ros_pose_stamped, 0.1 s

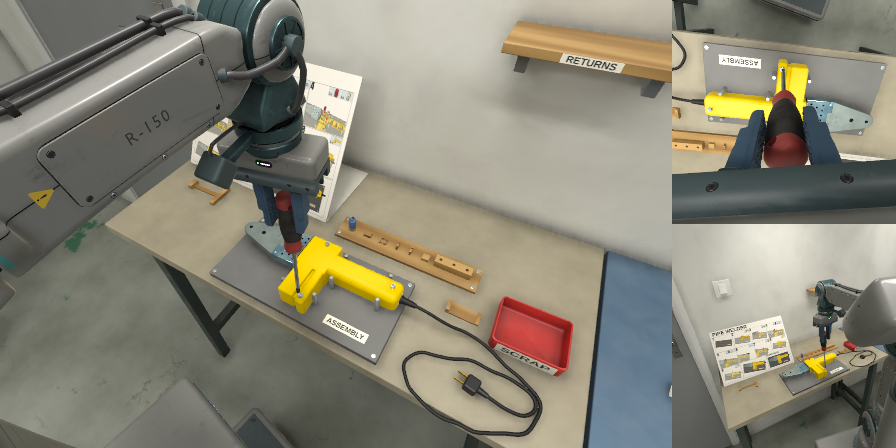R 378 75 229, -1 0 -100, -39 92 1, 32. Camera 192 -193 567, 49 46 -74, 67 -74 -3
pose: {position: {x: 0.3782, y: 0.0746, z: 0.2294}, orientation: {x: 0.201, y: -0.980, z: -0.002, w: 0.004}}
gripper: {position: 0.0322}

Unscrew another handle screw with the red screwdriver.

pose: {position: {x: 0.3787, y: 0.0716, z: 0.2294}, orientation: {x: -0.077, y: -0.997, z: 0.001, w: 0.005}}
gripper: {position: 0.0230}
